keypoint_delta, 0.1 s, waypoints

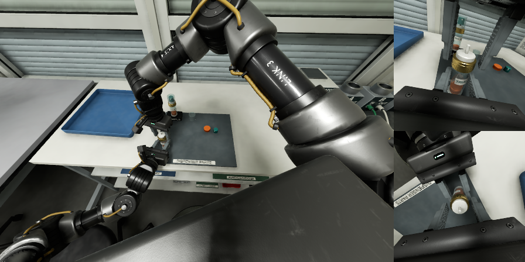R -157 484 344, 0 100 0, -94 0 34, 53. L -158 531 345, 23 21 95, 97 0 -23, 36. Head -20 53. Camera 1391, 0 80 60, 100 0 0

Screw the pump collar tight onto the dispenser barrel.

R499501500483500506517500496 L498501501468500507537500491 E501500
